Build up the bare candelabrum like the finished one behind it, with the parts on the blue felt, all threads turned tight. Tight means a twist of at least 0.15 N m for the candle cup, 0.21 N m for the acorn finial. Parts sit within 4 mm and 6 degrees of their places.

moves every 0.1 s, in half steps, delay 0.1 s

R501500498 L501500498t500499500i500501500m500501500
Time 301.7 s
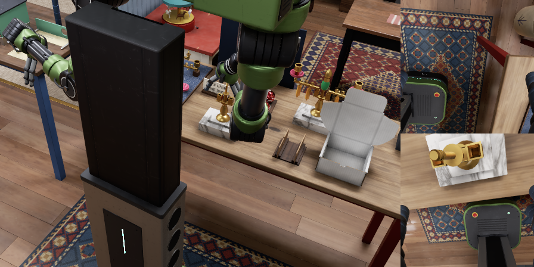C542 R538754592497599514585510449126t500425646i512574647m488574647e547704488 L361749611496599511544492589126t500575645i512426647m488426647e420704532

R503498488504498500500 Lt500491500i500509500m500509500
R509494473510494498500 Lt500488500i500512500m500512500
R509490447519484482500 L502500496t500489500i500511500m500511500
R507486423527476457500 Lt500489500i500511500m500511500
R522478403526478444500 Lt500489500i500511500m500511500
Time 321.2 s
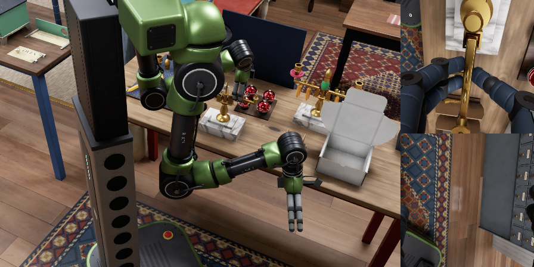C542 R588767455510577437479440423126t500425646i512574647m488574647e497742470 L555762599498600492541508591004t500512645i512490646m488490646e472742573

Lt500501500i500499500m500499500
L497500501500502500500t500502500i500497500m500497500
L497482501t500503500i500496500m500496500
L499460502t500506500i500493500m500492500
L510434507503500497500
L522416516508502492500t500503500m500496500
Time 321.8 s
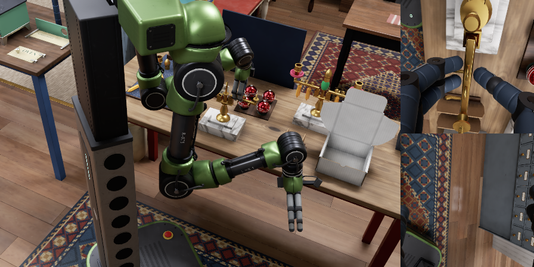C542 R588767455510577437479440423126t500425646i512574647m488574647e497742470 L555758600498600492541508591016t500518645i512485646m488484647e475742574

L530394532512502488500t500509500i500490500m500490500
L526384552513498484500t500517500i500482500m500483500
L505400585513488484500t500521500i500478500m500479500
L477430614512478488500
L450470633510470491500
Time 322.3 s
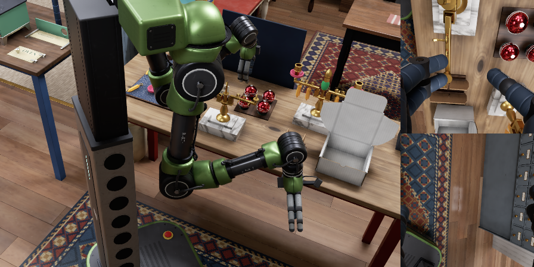C542 R588767455510577437479440423126t500425646i512574647m488574647e497742470 L560736611508600501539496592056t500537646i512464647m488464647e487739579

L429502637507464494500
L414524631504462495500
L404538622502462496500
L396546612502462496500
L389552603501460498500
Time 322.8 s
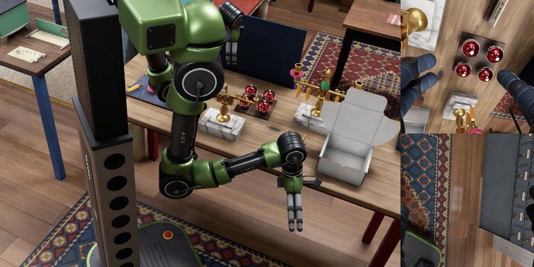C542 R587767455510577437479440423126t500425646i512574647m488574647e497742470 L544737640511599507513492599066t500542645i512459646m488459647e479740583

L380558592501460498500
L374560581501460498500
L368564570499460497500
L366566560500458496500
L361570550498458495500
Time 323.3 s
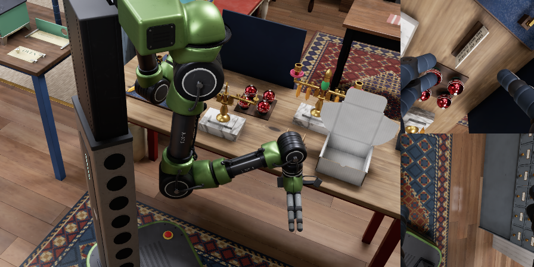C542 R588767455510577437479440423126t500425646i512574647m488574647e497742470 L517749659511599509483493598066t500542645i512459646m488459647e468742579

L360572538498458495500
L356574526498458495500
L357576513498458495500
L360580501498458495500
L367586491498458495500
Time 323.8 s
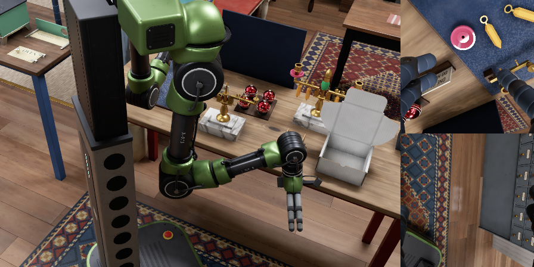C542 R587767455510577437479440423126t500425646i512574647m488574647e497742470 L487764667513599511453497588066t500542645i512459646m488459647e461742568

L383590483498462495500
L406592480500468496500
L436586481499480497500
L462578486501488498500
L482562490
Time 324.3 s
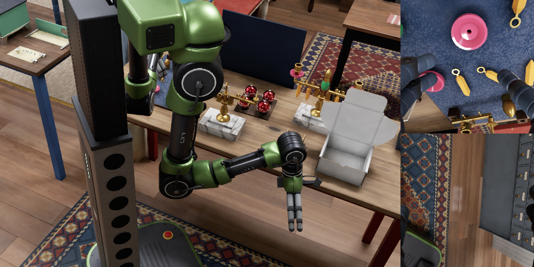C542 R587767455510577437479440423126t500425646i512574647m488574647e497742470 L466783664514598512433500575066t500542645i512459646m488459647e461741558

L494544493
L498526495
hold
hold
hold
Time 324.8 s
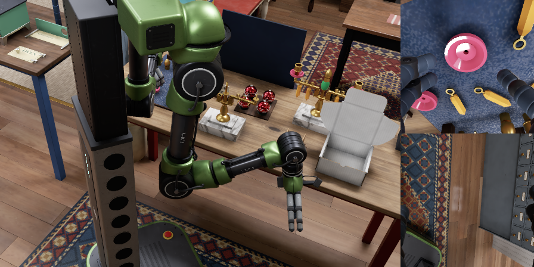C542 R588767455510577437479440423126t500425646i512574647m488574647e497742470 L464790663514598513432500574066t500542645i512459646m488459647e461741557

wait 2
L499514497500498500500
L499528497
L500540496
L501542498500498500500
L501538498
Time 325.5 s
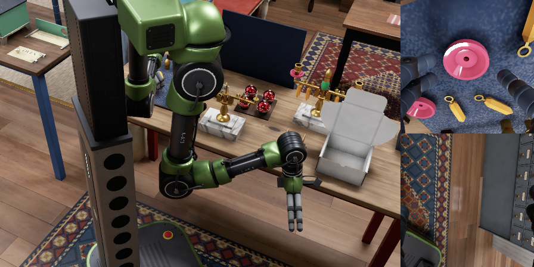C542 R587767455510577437479440423126t500425646i512574647m488574647e497742470 L465795662514598513432500573066t500542645i512459646m488459647e461741556

L500530500t500496500i500504500m500504500
L498520499t500495500i500505500m500505500
Lt500495500i500505500m500505500
Lt500495500i500505500m500505500
Lt500495500i500505500m500505500
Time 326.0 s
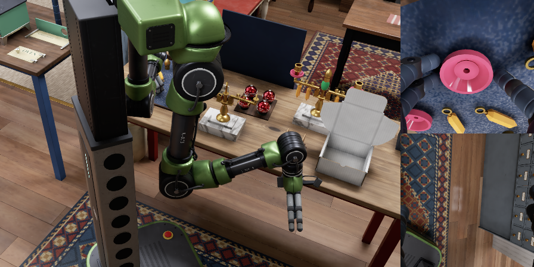C542 R588767455510577437479440423126t500425646i512574647m488574647e497742470 L465799662514598513431500573055t500537645i512464646m488464647e461741557

Lt500495500i500505500m500505500
Lt500495500i500505500m500505500
Lt500499500i500501500m500501500
Lt500495499i500503500m500504499
Lt500489498i500507499m500508498
L501502498t500486497i500510498m500511498
hold
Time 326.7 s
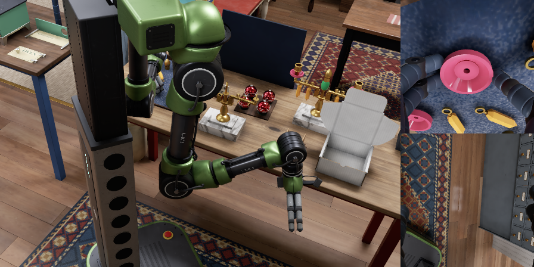C542 R588767455510577437479440423126t500425646i512574647m488574647e497742470 L465799662514598513431500573048t500533645i512467647m488467647e461741556

Lt500487497i500511498m500512498
hold
hold
L500484500500502500500
L506464501
L525444507504508500500
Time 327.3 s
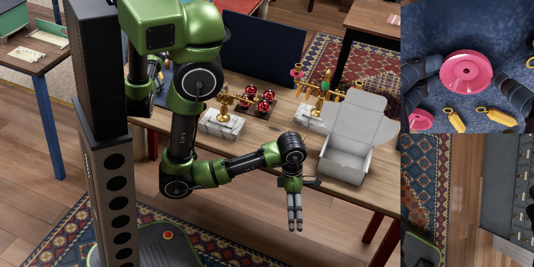C542 R587767455510577437479440423126t500425646i512574647m488574647e497742470 L465797662514598513432500573047t500532645i512468646m488468647e461741556

L553432509510516498500
L589426512520526498500
L615422510528532495500
L633424500532536492500
L637426489528538490500
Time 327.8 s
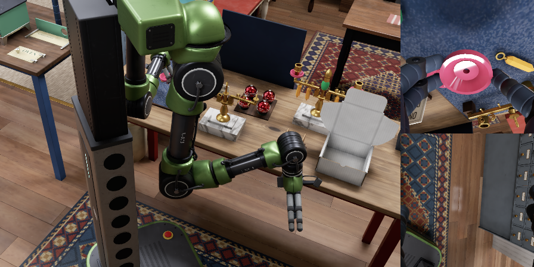C542 R588767455510577437479440423126t500425646i512574647m488574647e497742470 L484781665519595525446489583047t500532645i512468646m488468647e457741555

L638426476521540492500
L639426466511540494500
L633426452506542496500
L629426442501542498500
L622426428501542498500
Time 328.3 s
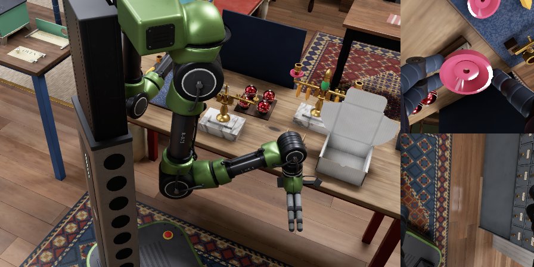C542 R588767455510577437479440423126t500425646i512574647m488574647e497742470 L515764657530592526473482594047t500532645i512468646m488468647e453741559

L618426418499540497500
L611426408499540497500
L605426401498540499500
L599426396498542499500
L594428392498542499500
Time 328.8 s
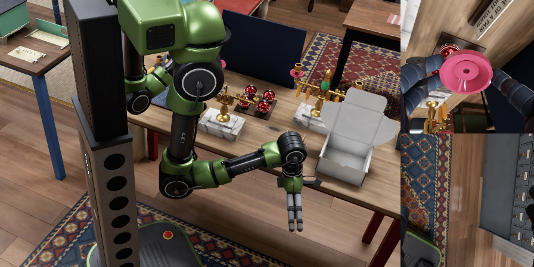C542 R588767455510577437479440423126t500425646i512574647m488574647e497742470 L539747637537592516502482598047t500532645i512468646m488468647e456742568

L591428389498542499500
L589430384498540499500
L586432380497540501500
L585438377495540507500
L587448376493542517500
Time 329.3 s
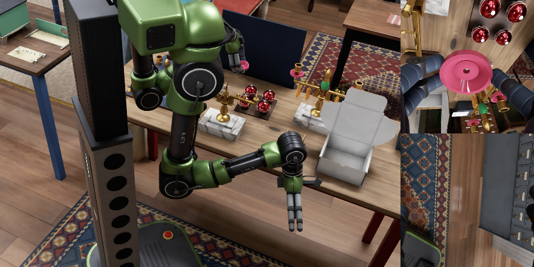C542 R588767455510577437479440423126t500425646i512574647m488574647e497742470 L559732612539592504531483593047t500532645i512468646m488468647e470742574

L589468377491540527500
L580508393491534531500
L566546417491526531500
L542570448493518525500
L520574474495510517500
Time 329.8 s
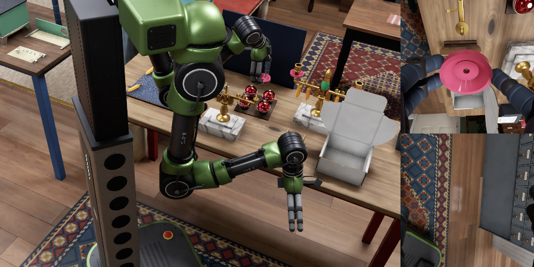C542 R588767455510577437479440423126t500425646i512574647m488574647e497742470 L575735590518598492554497584047t500532645i512468646m488468647e490738574

L507562490
L501546498498500504500
hold
L498512499
hold
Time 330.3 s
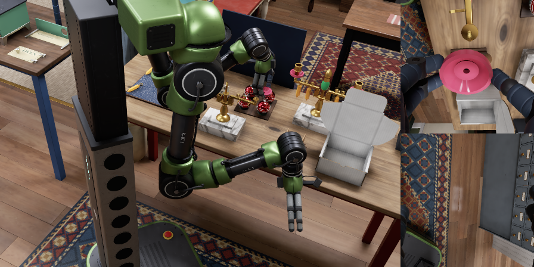C542 R588767455510577437479440423126t500425646i512574647m488574647e497742470 L576744589513599490556500583047t500532645i512468646m488468647e488739574

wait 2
L497500501
hold
L497500501
L497498501
hold
L497500501
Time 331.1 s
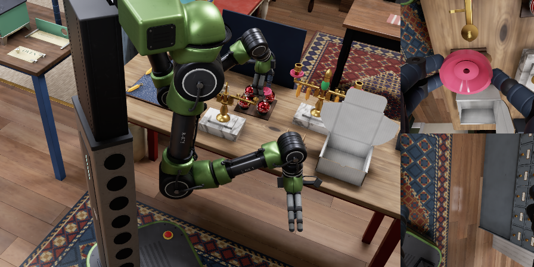C542 R588767455510577437479440423126t500425646i512574647m488574647e497742470 L576744589514599490556500583047t500532645i512468646m488468647e488739574

hold
hold
L485502509
L475506518
L467512521501500503500
L470518520
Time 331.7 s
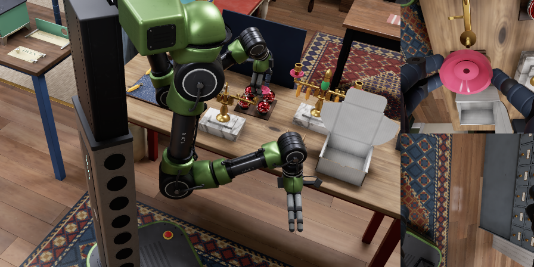C542 R588767455510577437479440423126t500425646i512574647m488574647e497742470 L573745591513599491556500583047t500532645i512468646m488468647e485740574

L479522513501500503500
L489524506
L495526502
L497528501
L498530499
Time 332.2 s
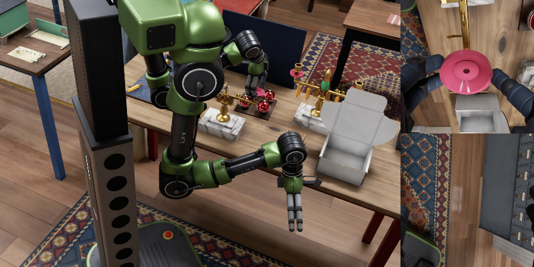C542 R588767455510577437479440423126t500425646i512574647m488574647e497742470 L570749593512599491556501583047t500532645i512468646m488468647e481740574

L496528498
L496520498
hold
hold
hold
Lt500493499i500506499m500506499
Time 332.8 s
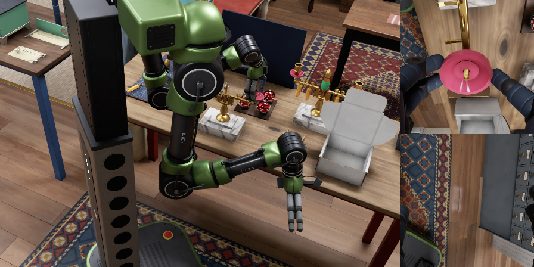C542 R588767455510577437479440423126t500425646i512574647m488574647e497742470 L570753593512599491556501583050t500534645i512467646m488467647e479741574

Lt500501500i500501500m500501500
Lt500502500i500498500m500498500
L499500502t500502500i500497500m500497500
L499482502t500503500i500496500m500496500
L496462505500496500500t500508500i500492500m500492500
L485448524502478496500
L473450549502452490500t500495500i500505500m500505500
L458466578502424475500t500488500i500512500m500512500
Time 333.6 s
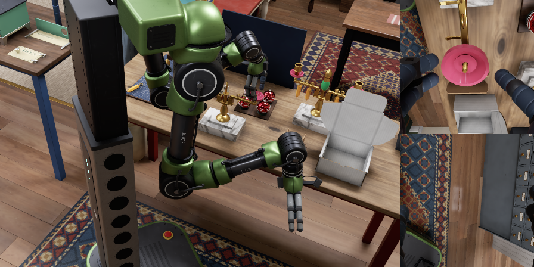C542 R588767455510577437479440423126t500425646i512574647m488574647e497742470 L569747595514599492550500587064t500541645i512460646m488459647e482740574

L446484596504406460500i500512500m500512500
L440500605503396447500t500497500i500502500m500502500
L440506605504392441500t500493499i500505499m500506499
L443512602498392438500t500498500i500502500m500502500
L446516601494392439500t500494499i500506499m500506499
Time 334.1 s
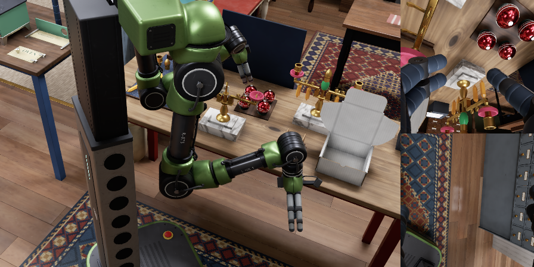C542 R587767455510577437479440423126t500425646i512574647m488574647e497742470 L559744617544588515478495597039t500528645i512471646m488472647e466742573

L449520600485392437500t500501500i500501500m500501500
L449522600481392438500
L450522603475394437500
L448524602471396435500m500499500
L450524603469398435500
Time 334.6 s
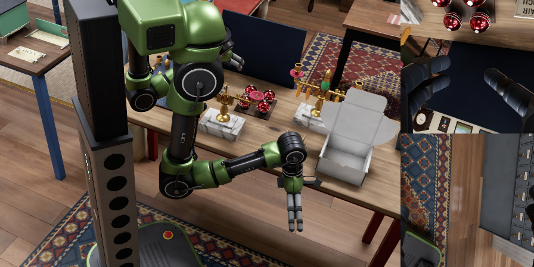C542 R588767455510577437479440423126t500425646i512574647m488574647e497742470 L548747640557568547420532550037t500528645i512473646m488474646e461742571

L450528603465400433500
L449528604464402430500
L448530606463404430500
L448532606463404430500
L447534608463404430500
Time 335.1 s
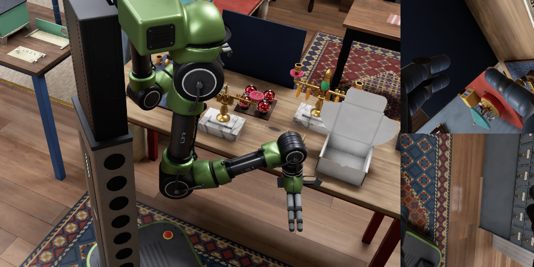C542 R588767455510577437479440423126t500425646i512574647m488574647e497742470 L537753663544557569439576477038t500528645i512473646m488473646e466742575

L446538612461404429500
L447542614459404433500
L449546615453402443500
L450550613445400455500
L454552607436400473500
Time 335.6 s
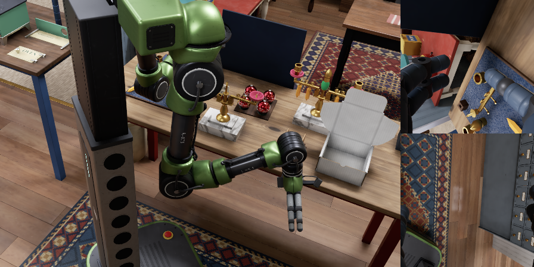C542 R587767455510577437479440423126t500425646i512574647m488574647e497742470 L526762688518565574514573433038t500528645i512473646m488473646e473740591

L458556599429404487500
L466556585428414500500
L469560572434426507500
L476560551449440508500
L481560533464452508500
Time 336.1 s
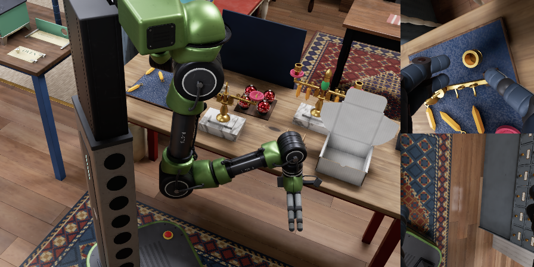C542 R588767455510577437479440423126t500425646i512574647m488574647e497742470 L517776708484593534565536433038t500528645i512473646m488473646e483724624

L488550517481466505500
L495538507492478503500
L498522499
hold
L499504497
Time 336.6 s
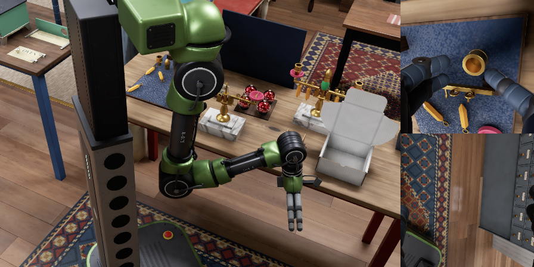C542 R587767455510577437479440423126t500425646i512574647m488574647e497742470 L515784711475595517577530444038t500528645i512473646m488473646e485718631

hold
hold
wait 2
L500500496
hold
hold
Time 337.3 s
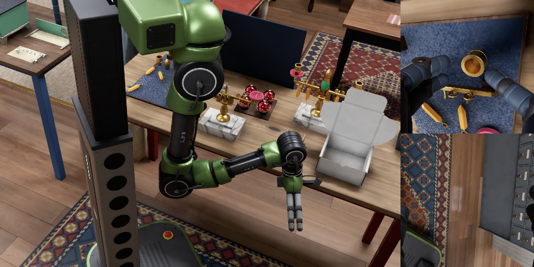C542 R587767455510577437479440423126t500425646i512574647m488574647e497742470 L515785711475595518577530444038t500528645i512473646m488473646e485718630

hold
L500512496
L500526496500498500500
L498538495
L500540496501498498500
L499538497
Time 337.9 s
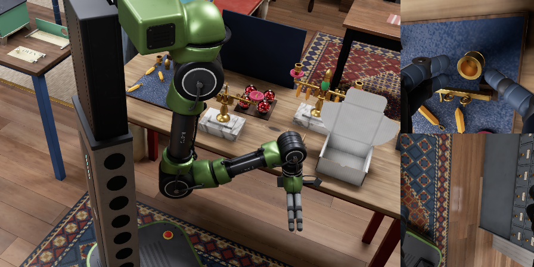C542 R587767455510577437479440423126t500425646i512574647m488574647e497742470 L515789710475595517577530445038t500528645i512473646m488473646e485718631

L499530497t500497500i500503500m500504500
L499518497t500496500i500504500
Lm500505500
Lt500496500i500504500m500505500
Lt500496500i500504500m500504500
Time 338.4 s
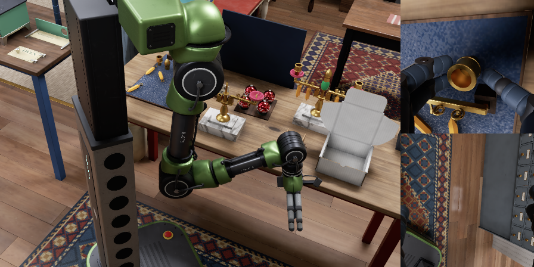C542 R587767455510577437479440423126t500425646i512574647m488574647e497742470 L515794710476595518578530445030t500524645i512477646m488477646e485718631

Lm500505500
Lt500501500i500504500m500505500
Lt500498500i500501500m500501500
L498498499t500493498i500504499m500504498
L499482497t500488496i500506498m500506497
